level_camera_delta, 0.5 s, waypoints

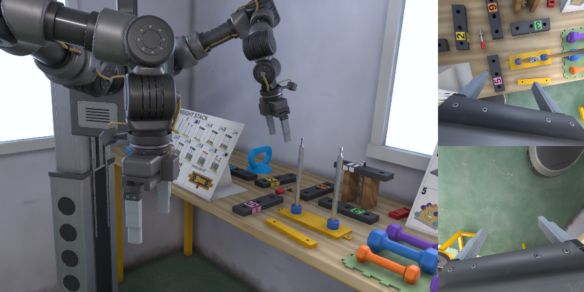R -105 293 627, 0 100 0, 24 0 97, 110. L 203 277 1257, 26 96 9, 32 0 -95, 93. Base. Camera 1308, 1 25 97, 100 -3 0

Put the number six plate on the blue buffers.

R500500500 L556461571497487509514 B500500500
